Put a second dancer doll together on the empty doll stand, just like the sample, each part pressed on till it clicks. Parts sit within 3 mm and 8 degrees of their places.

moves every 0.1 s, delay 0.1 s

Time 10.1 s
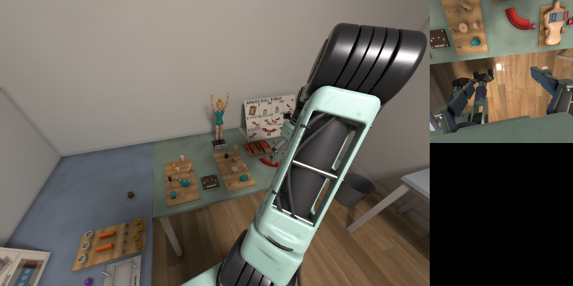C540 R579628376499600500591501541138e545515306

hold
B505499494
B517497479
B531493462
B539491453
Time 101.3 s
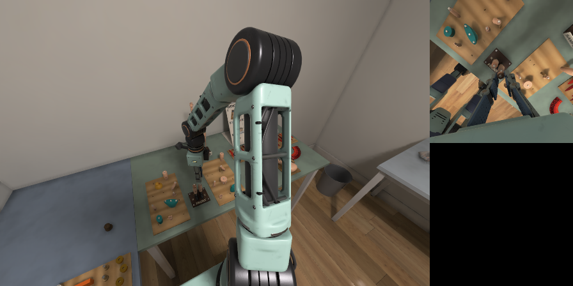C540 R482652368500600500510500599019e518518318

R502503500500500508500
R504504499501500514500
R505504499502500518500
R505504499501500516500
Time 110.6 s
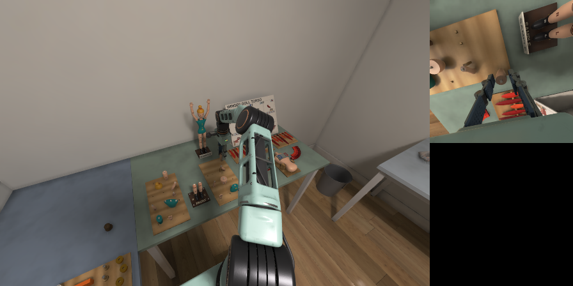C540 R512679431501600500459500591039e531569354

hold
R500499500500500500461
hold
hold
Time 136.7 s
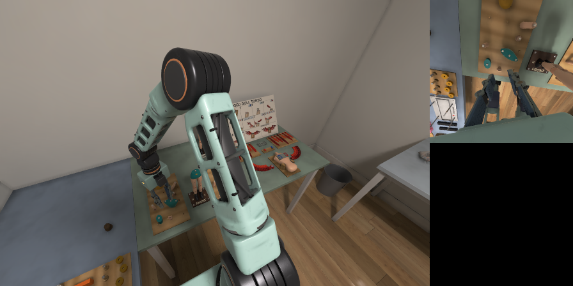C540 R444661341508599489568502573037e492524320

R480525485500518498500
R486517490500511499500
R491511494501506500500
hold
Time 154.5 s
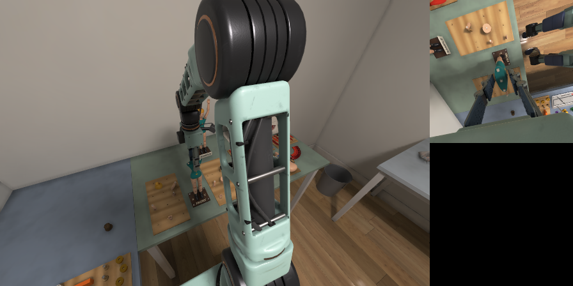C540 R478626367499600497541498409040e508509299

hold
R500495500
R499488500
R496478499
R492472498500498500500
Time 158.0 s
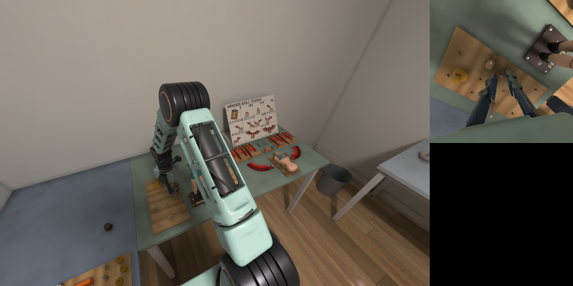C540 R446683368501600497596498473025e483541332

hold
hold
R500500500500500501475
hold
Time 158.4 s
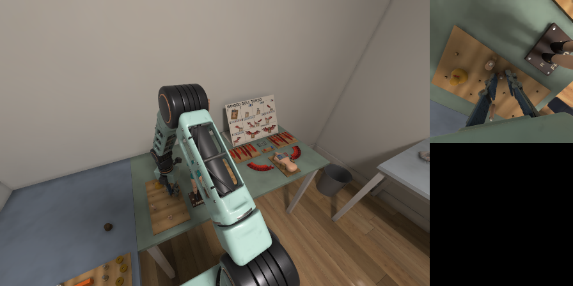C540 R446684368501600498596499473025e482542333

hold
hold
hold
hold
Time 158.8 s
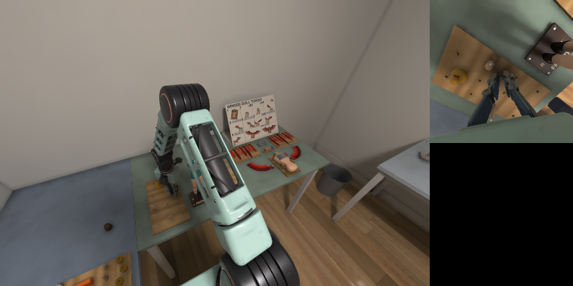C540 R446684368500600498596499473013e483542333

R500493500
R500485500
R500473500
R501463500500500499500
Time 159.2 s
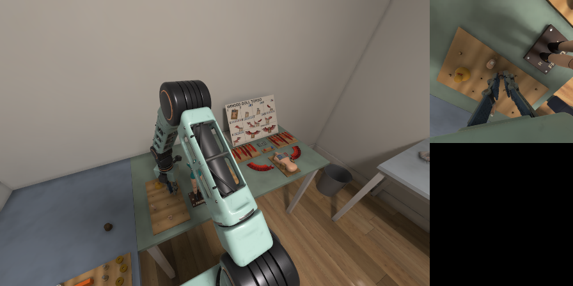C540 R446680368500600498596500473013e484540332

R501453500
R502451499
R503458500499496500500
R503469500499491500500
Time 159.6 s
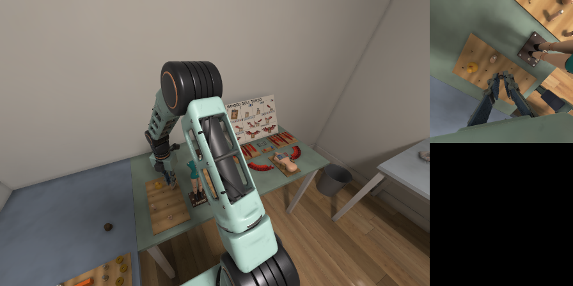C540 R446660368500600499596500473013e489529324

R503473500500481499500
R504472499500471499500e518489495
R506472500500465500500
R507473501499462500500
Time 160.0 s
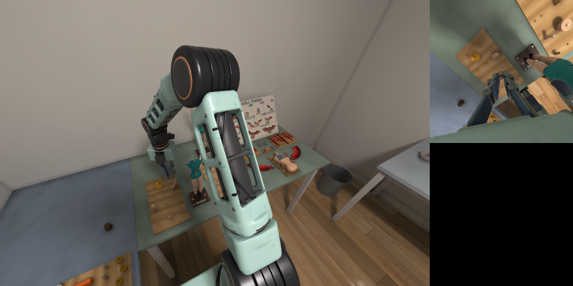C540 R448648368501600499600499501013e496523320

R507475499499460499500
R508476500500460499500
R509477500500460500500
R510477500500460500500
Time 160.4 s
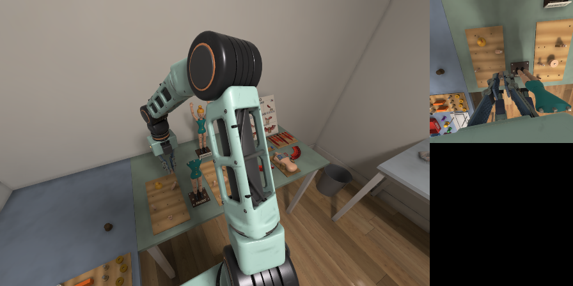C540 R451636368501600499577499563013e503519317

R511479500499460499500
R511480500499459499500
R512481500500460500500
R514481500500459500500
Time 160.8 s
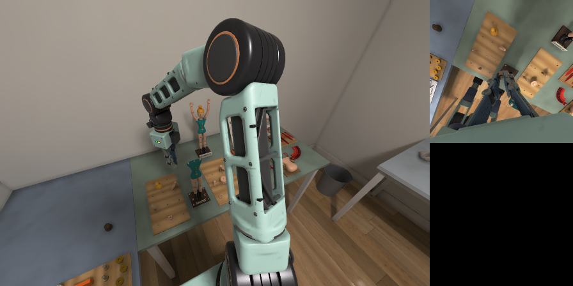C540 R456626368501600500527500596013e510516314

R515482500500460499500e518496493
R515482500500460499500
R517483499499460499500
R519483499499460499500
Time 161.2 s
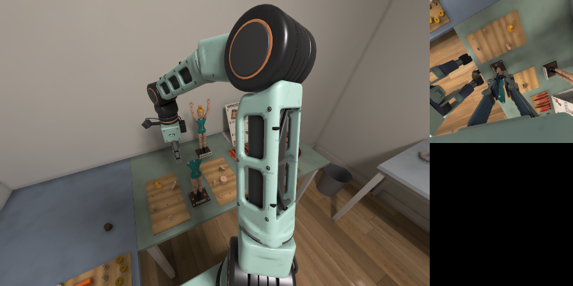C540 R462619368501600501474499596013e518513309

R521484500499460500500
R523484499499461500500
R522486499500466499500
R520488499500471499500
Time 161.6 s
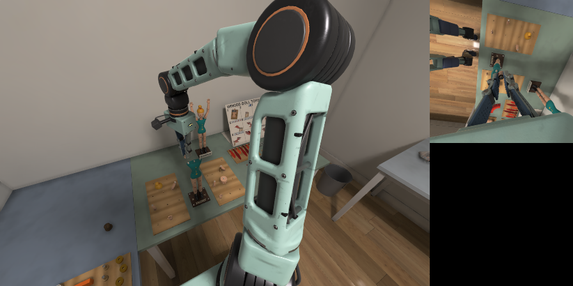C540 R472610368500600501419499559013e524510304

R516492499500480499500
R511495500499488499500e507499496
R504498500499494500500e505500501
R501500500e502500501
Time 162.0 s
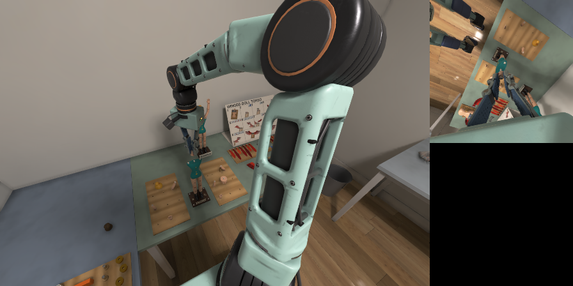C540 R478607367500600502407500537013e527508299

Re501500500
R500500500
hold
hold
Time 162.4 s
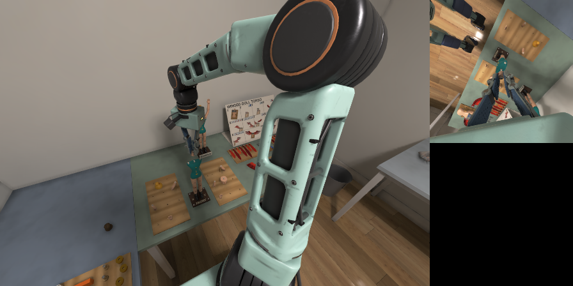C540 R478607367500600501406499535013e528509299

hold
R500509500
R500518500
R500520501
R500517501
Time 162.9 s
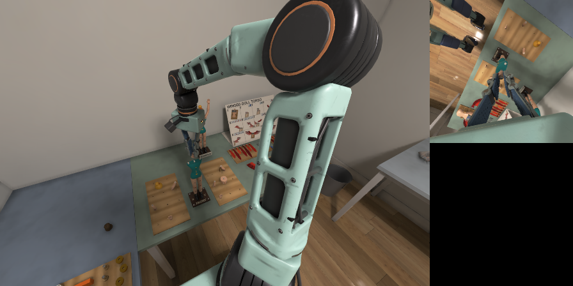C540 R478611367500600501406500535013e529509301

R501514500
R500511499
R500506499
R500502500
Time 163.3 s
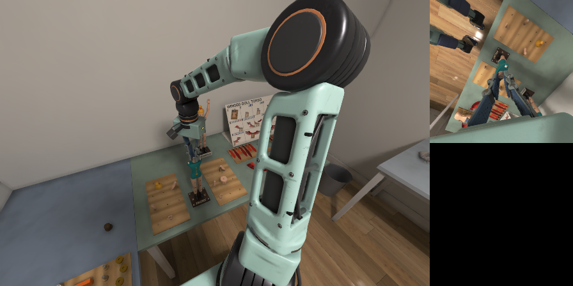C540 R478617367500600501406500535013e529511304

hold
hold
R501504500
R501507500
R501507500
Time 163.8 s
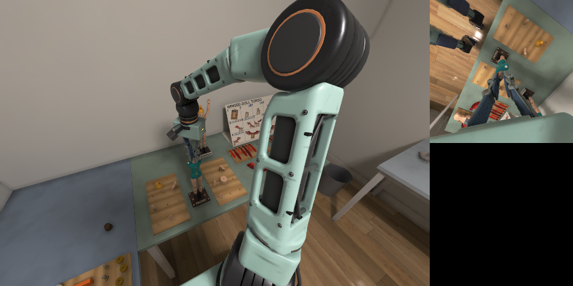C540 R478618368500600501406499535013e529511305

hold
R501502500
R501498500
R500497500
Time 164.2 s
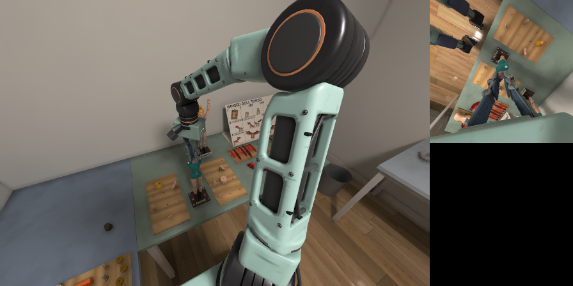C540 R478618367500600501406499535013e529511304

hold
hold
hold
R500497500500500500510
hold
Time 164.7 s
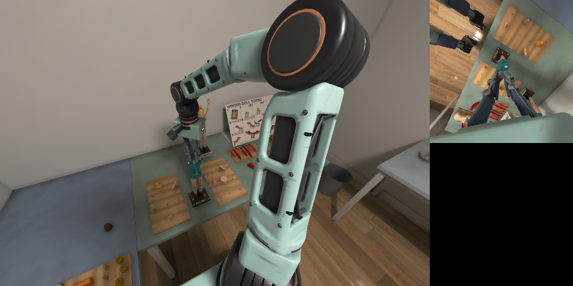C540 R478618367500600501406500535013e529511304

hold
hold
hold
hold
R500495500
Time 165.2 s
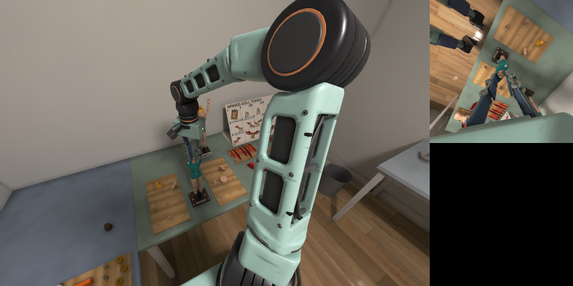C540 R478617367500600501406499535023e529511304

R499489500500501500500
R495481501
R489478503500502500500
R480483506500504500500
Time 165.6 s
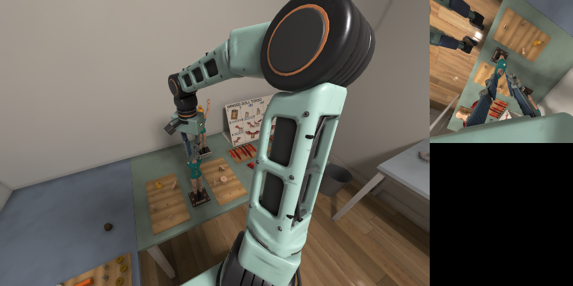C540 R477611368500600501407499536024e528510302

R473492508500507500500
R472505509500508500500
R475518508500509500500
R476533508500513501500
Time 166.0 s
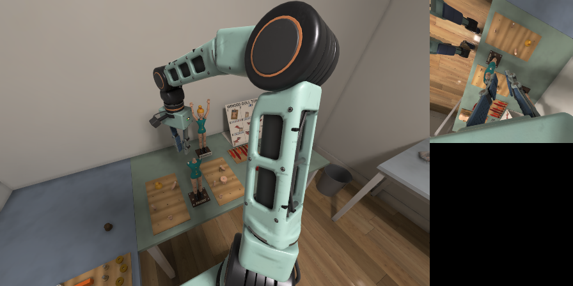C540 R466610371500600501411500546024e525512308

R475544508501516501506
R477550507501518501500
R479551505501519501500
R481553505501519501500
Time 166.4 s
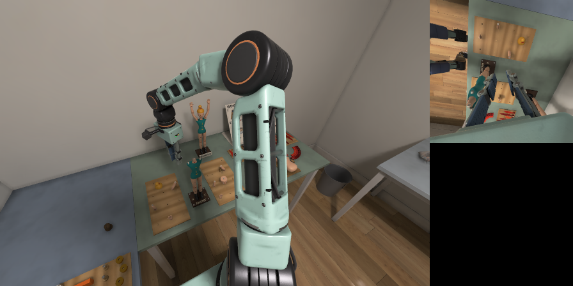C540 R457627374500600501423500564029e518520321

R481554505500519500500
R482553505500518500500
R483553505501517501500
R486545504501513501500
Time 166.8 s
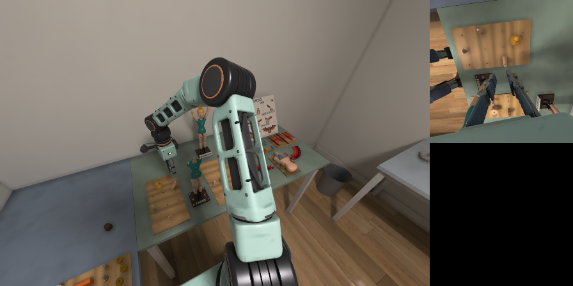C540 R448654376502600499447501585029e507531333

R489537504501510501500e485522514
R492525503501506501500e491515509
R496515501501503501500e494508505
R498506500e497503502
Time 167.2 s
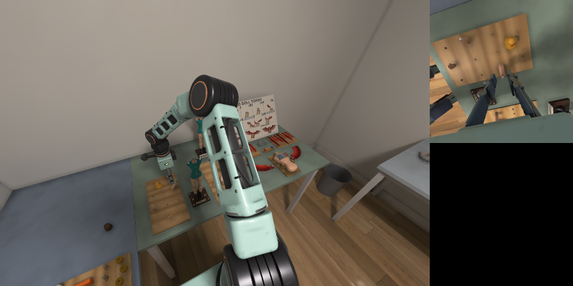C540 R443668377501600500458500591030e499541339

R500502500e500501500
hold
hold
hold
hold
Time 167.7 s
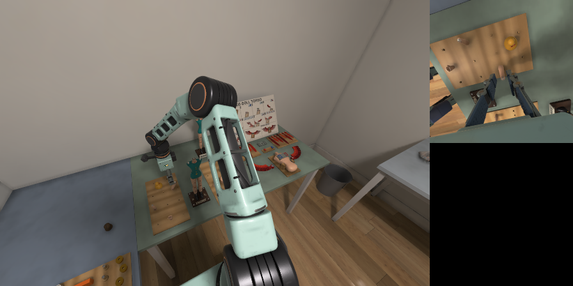C540 R443669377501600500459500591029e499542340

hold
R500510500
R500521500
R500529500
R500530500
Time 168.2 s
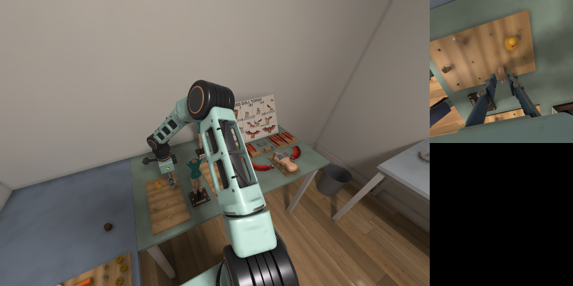C540 R443675377501600500459500591030e497544341

R500526499
R499517500
R500508500
hold
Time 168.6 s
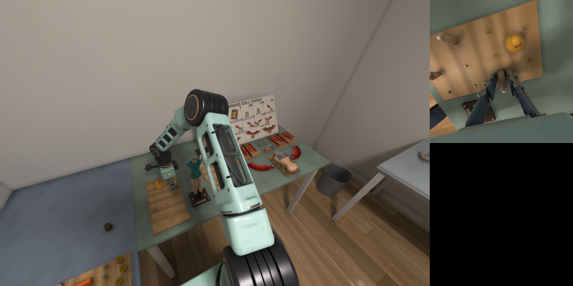C540 R443685377501600500459500591029e494551344

R500500500
hold
R500500500500500500471
hold
hold
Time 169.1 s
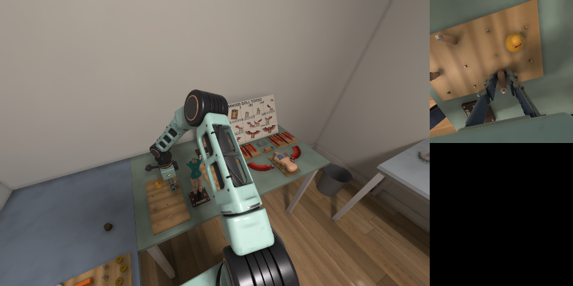C540 R443685377501600500459500591028e494551344

hold
hold
hold
R500493500
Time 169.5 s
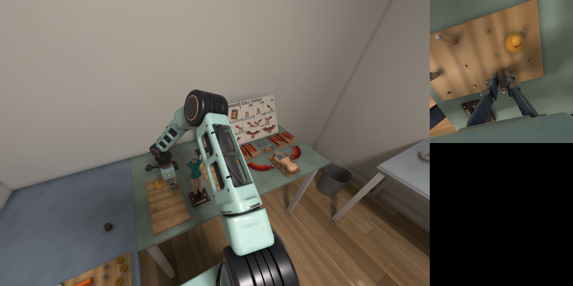C540 R443685377501600500459500591018e494551344

R500485500
R501472500
R503459500
R507447499
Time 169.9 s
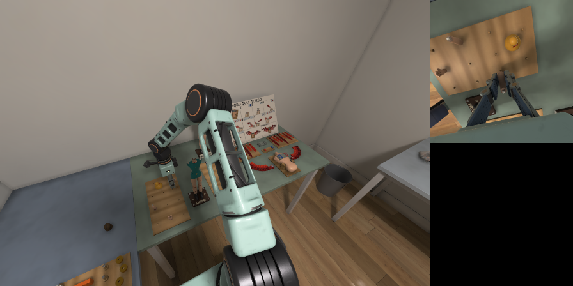C540 R443676377500600501459499591018e496546342

R511441498
R515438497
R518439497499501499500
R520440496e524471474
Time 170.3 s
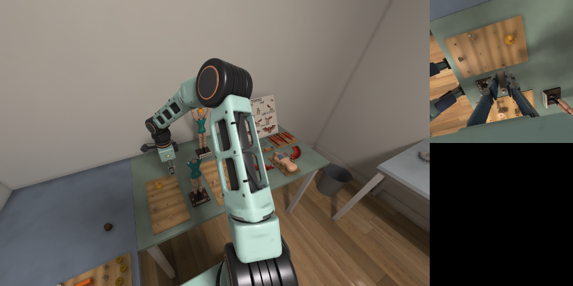C540 R448650377500600501459499591018e505531332

R523440496
R528442495500500499500
R532447494
R538453493
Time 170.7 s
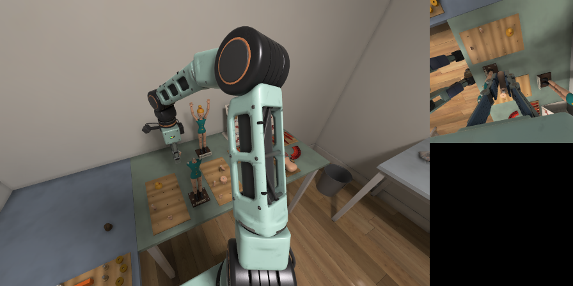C540 R459624375501600502460498591018e515518319

R544461492
R545473492499500499500
R541485492
R531493495
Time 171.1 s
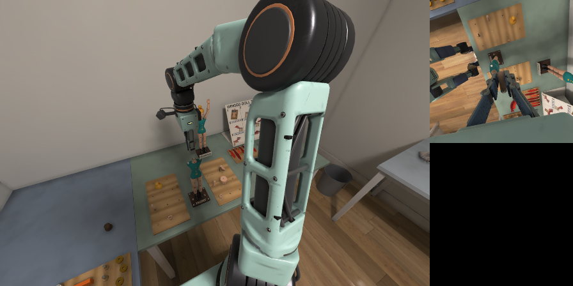C540 R475610372501600502460498591018e521509302

R520497497
R509500499
hold
hold
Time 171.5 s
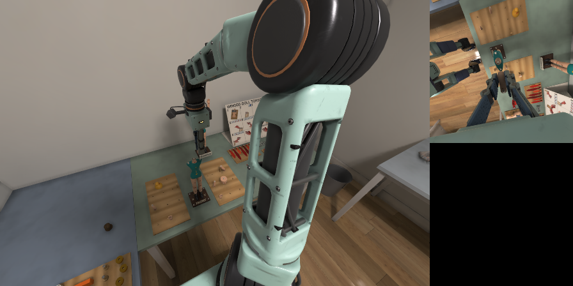C540 R485608370501600502460499591018e523507295

R500500500
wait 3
R500509500
R500518500
R500521500
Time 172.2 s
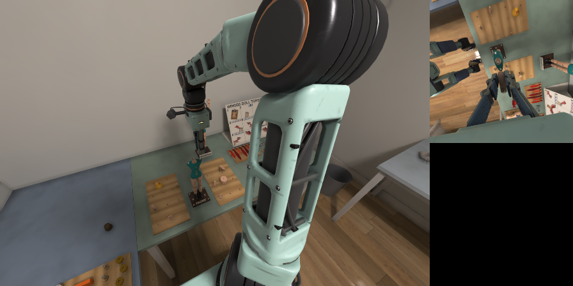C540 R485609370501600502460499591018e523507296

R500518500
R500515499
R500510500500500500500
R500505500
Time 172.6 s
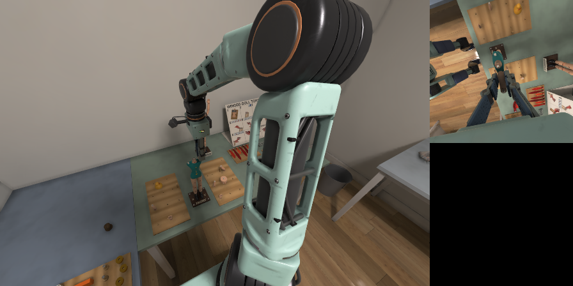C540 R485617370501600501460499591018e523509300

hold
hold
R500505500
R500508500
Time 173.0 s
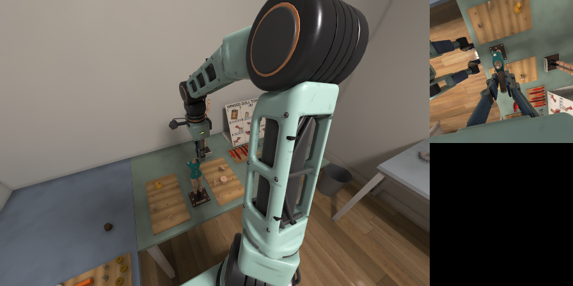C540 R485619370501600501460499591018e523509301

hold
hold
R500502499
R500497499
hold
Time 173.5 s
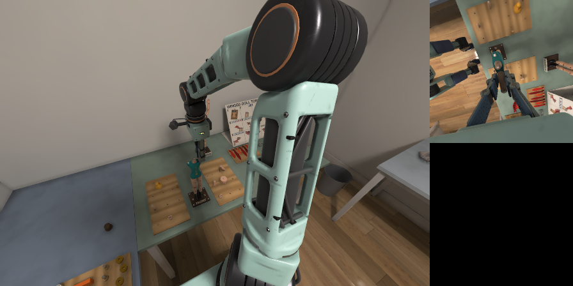C540 R485619370501600502460499591018e523509301

R500497500
hold
hold
R500497500500500500510
hold
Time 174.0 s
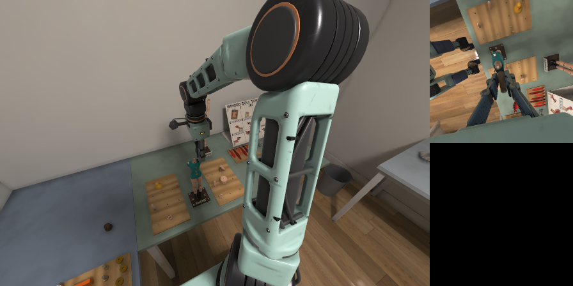C540 R485619370501600501460499591018e523509300

hold
hold
hold
hold
R500494500
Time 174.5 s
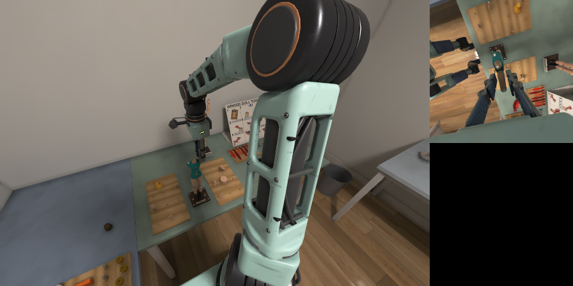C540 R485618370501600501460499591028e523509300

R500486500
R502475501
R505466502
R510468504
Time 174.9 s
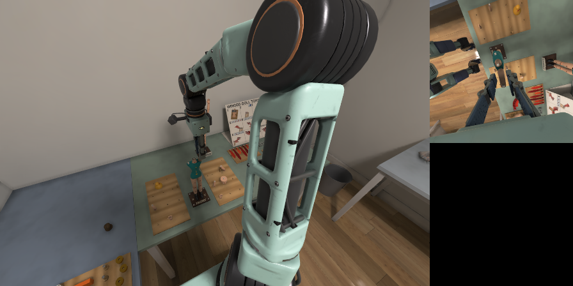C540 R485612370501600502460499591028e523508297

R514475507
R517491510
R517508513e511504513
R517525518e514509524
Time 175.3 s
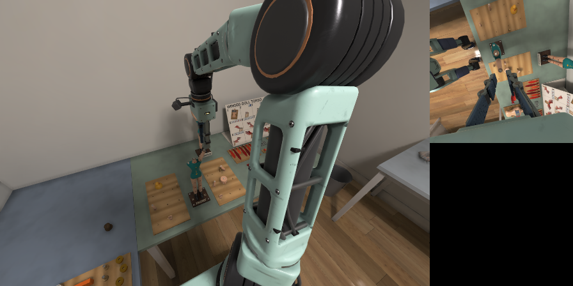C540 R491601373501600502459499591028e523506294

R518537524
R517545527
R517548528
R517551528
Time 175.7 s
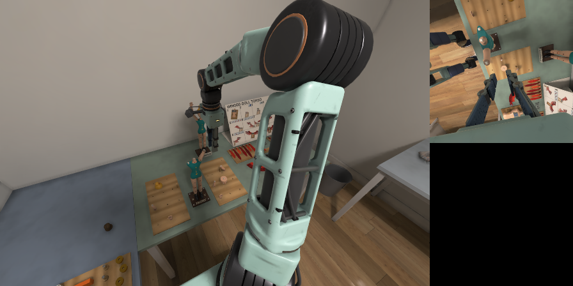C540 R499616383501600501459500591028e530512307

R516551528
R516553529501500501500
R514552528
R515553528
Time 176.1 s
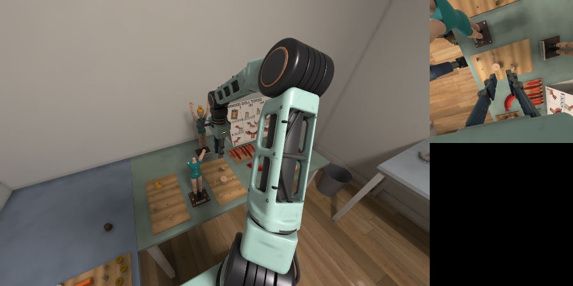C540 R506639395501600500460500591028e534524324

R514551528
R512545525501499500500
R510536520
R506525513
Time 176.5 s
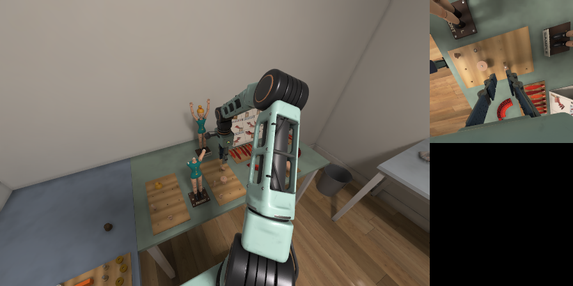C540 R511659405500600500459500591028e537540339

R504515508
R502506504
hold
hold
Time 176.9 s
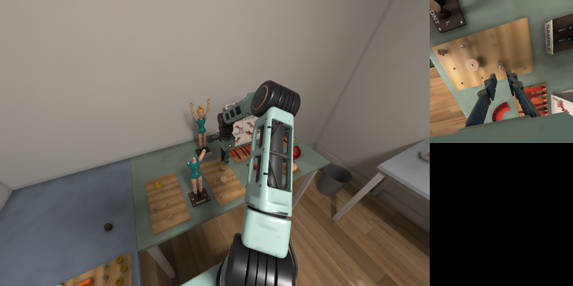C540 R514669410500600500459500591028e537546343

hold
hold
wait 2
R500510501
R500522501
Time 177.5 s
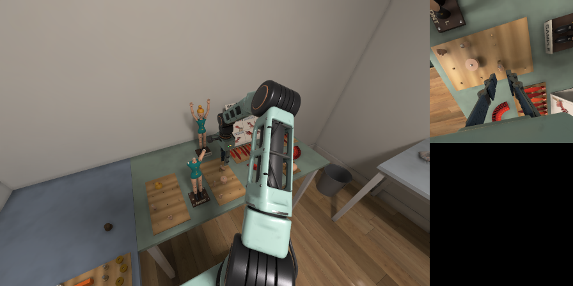C540 R514669410501600501459499591028e537546343

R500530500
R500531500
R499526500500500500500
R500517500
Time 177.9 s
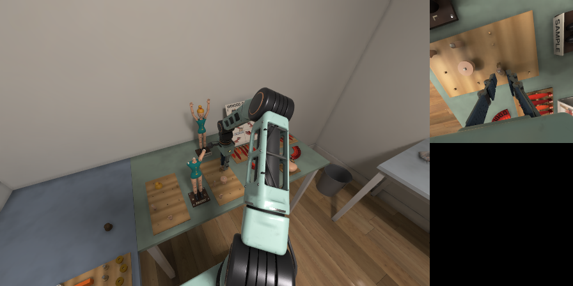C540 R514681410501600500459500591028e537553347

R501508500
hold
hold
R500500500500500500472
